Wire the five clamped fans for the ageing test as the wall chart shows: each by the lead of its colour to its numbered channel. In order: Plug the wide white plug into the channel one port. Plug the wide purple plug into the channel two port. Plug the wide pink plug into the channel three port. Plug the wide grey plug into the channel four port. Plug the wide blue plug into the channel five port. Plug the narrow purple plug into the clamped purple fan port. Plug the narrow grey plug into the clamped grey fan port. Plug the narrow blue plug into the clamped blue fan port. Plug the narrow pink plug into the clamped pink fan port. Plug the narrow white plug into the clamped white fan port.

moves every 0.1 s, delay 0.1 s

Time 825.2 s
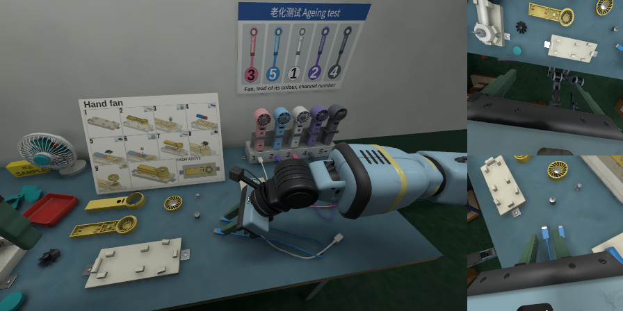C537 R495601310440580509515500599030e603544293 L420554277500600499600500510110e361524232

R498505500
R494511500
R494516499
R496518499
R498515500
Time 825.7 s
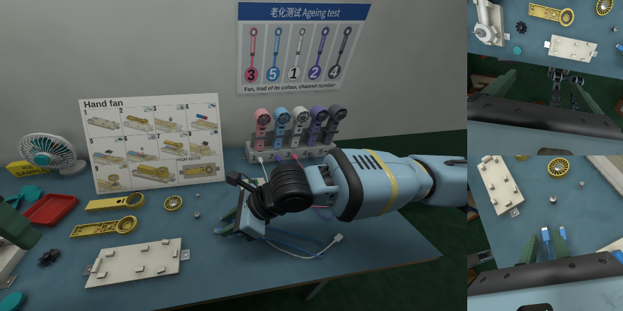C537 R493605310440580509516500599030e602546294 L420554277500600499600500510110e361524232

R500512500
R500507500
hold
hold
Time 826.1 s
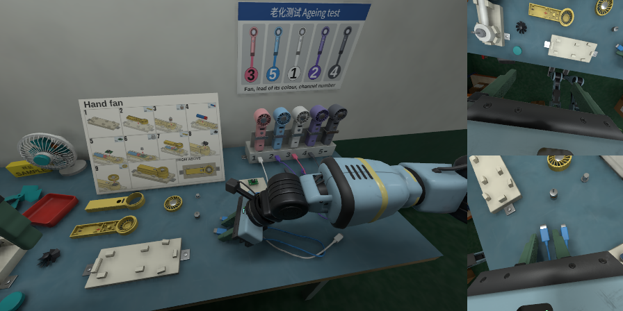C537 R493609310440579510515500599030e601549294 L420554277500600499600500510110e361524232

R500502500500500499470
hold
hold
hold
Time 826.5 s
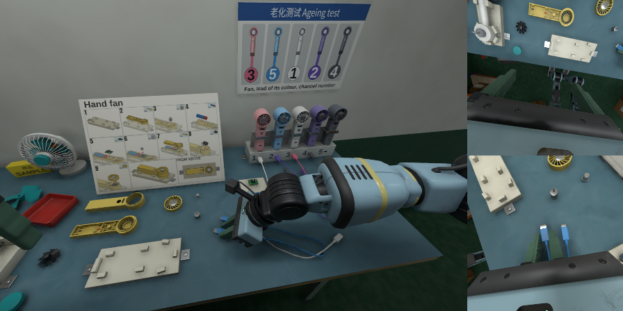C537 R493609310441580510515499599015e601549294 L420554277500600499600500510110e361524232

R500501501
R500493501500501500500
R500481501500503500500
R503466502500506500500e504479499
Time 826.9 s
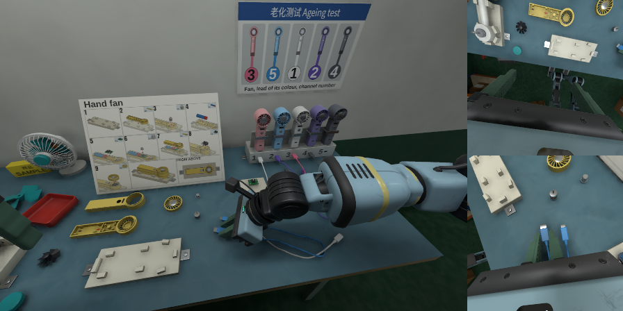C537 R493607310441580510517500599015e601549294 L420554277500600499600500510110e361524232

R507456506500508500500e507473497
R520461514500511500500e516478491
R534473522500514500500e527486484
R544486528500515500500e533492479
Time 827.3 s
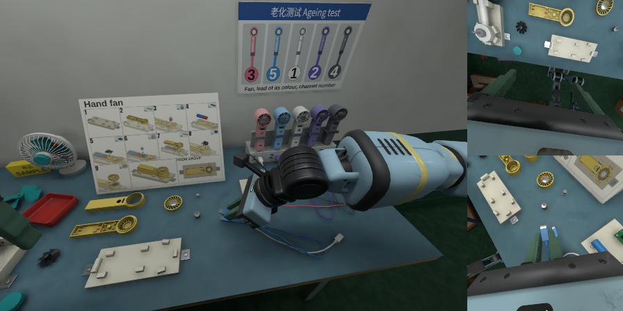C537 R499591314443580519531499595015e605539292 L420554277500600499600500510110e361524232

R547494530500514500500
R548500531500514500500
R549500531500515500500
R549500531500515500500
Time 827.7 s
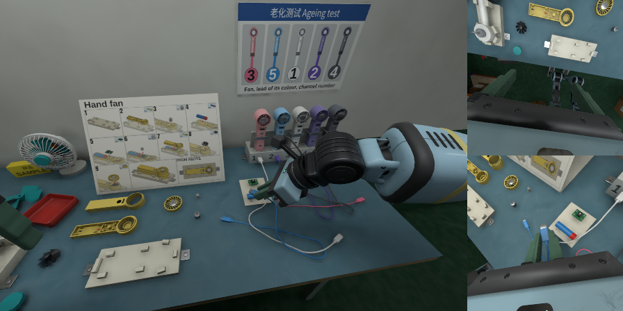C537 R519589327448580531550500586015e618539283 L420555277500600499600500510110e361524232

R549499531500515499500e519499481
R549499531500515499500e517499482
R549499531500514500500e515499483
R549500530500514500500e511500486
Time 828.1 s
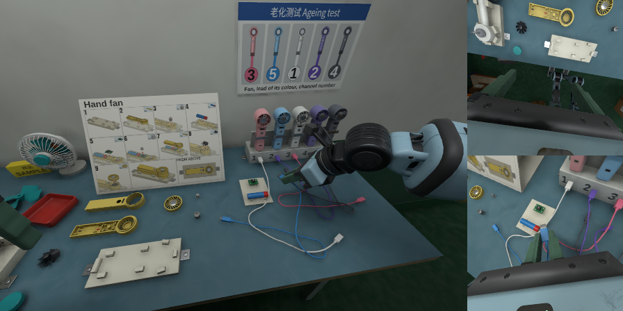C537 R540589340456580541568500573015e627539274 L420554277500600499600500510110e361524232

R550499531501515499500e510500487
R550499530501515499500e507501491
R549500530500515500500e507501491
R549499530500515500500e503501496
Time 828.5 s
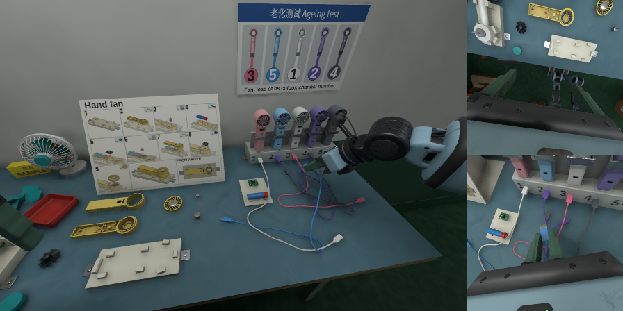C537 R562589353467580550582499557015e631539269 L420554277500600499600500510110e361523232

R549498530501514500500e502499497
R550500530500514500500
R550500530500515500500
R545508530500516499500
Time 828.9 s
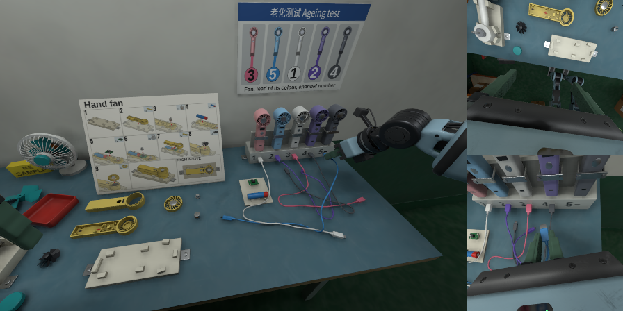C537 R583588366477580556592499538015e632539267 L420554277500600499600500510110e361524232

R539518530500515499500
R524526525501513500500
R509530520501510500500
R499524517500506499500e486506516
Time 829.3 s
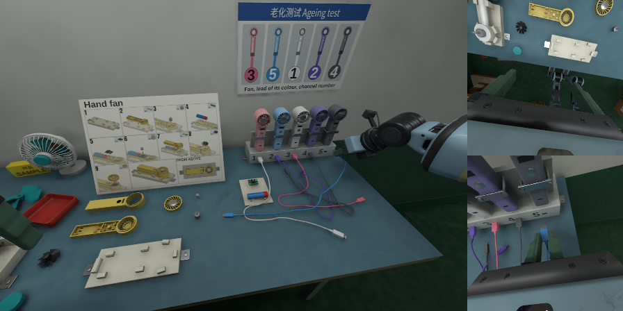C537 R597596378490580559598499518015e629542272 L420554277500600499600500510110e361524232

R497514516e486501515
R498505510501501500500
R499502504
R500501500500500500500
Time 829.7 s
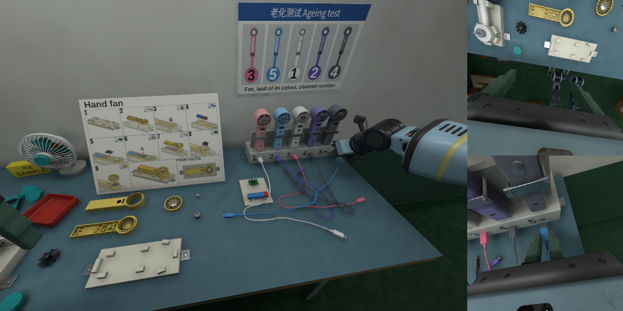C537 R596602383493580560599498514015e624544278 L420555277500600499600500510110e361524232

hold
hold
R499501501
R499503503
R499504504
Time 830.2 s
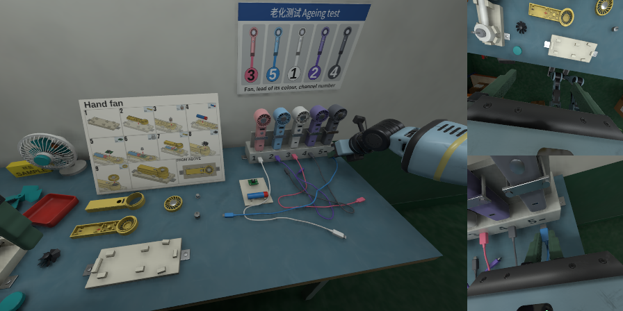C537 R596602384492580560599498515015e624544278 L420554277500600499600500510110e361524232

R499504504
R499502504
R499501505
R500500505
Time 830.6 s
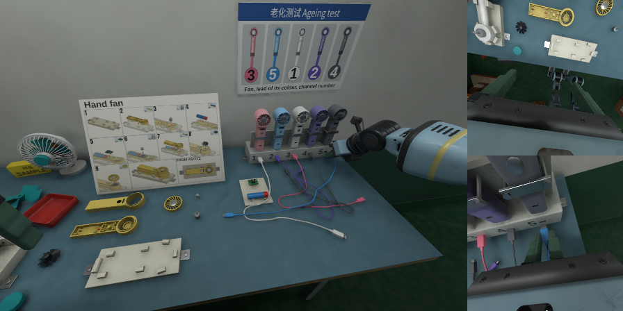C537 R596604385492580560599499515015e622545279 L420554277500600499600500510110e361524232

R500500505
R499500505
R499500506
R499500507
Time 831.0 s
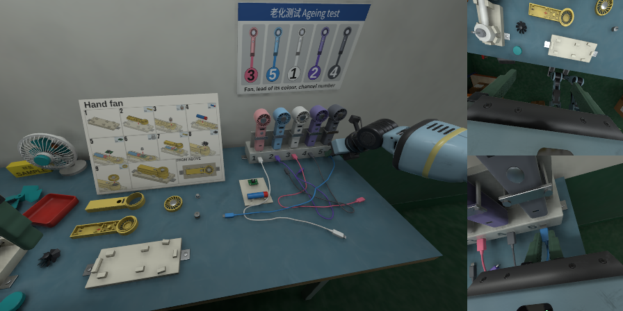C537 R595604387492580560599498515015e620545281 L420554277500600499600500510110e361524232

R499500508
R499500509
R499501510
R498501511
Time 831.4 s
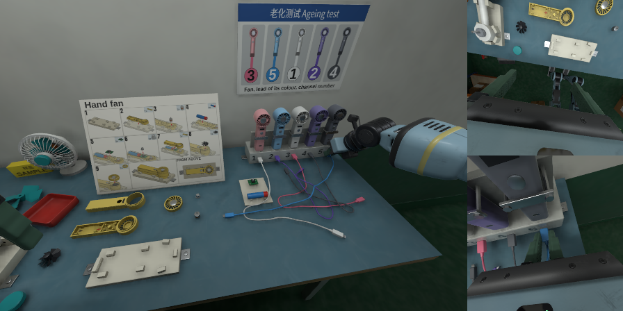C537 R595604389492580559599499515015e619546283 L420554277500600499600500510110e361524233

R500501501500500500500
R500501501501500500500
hold
hold
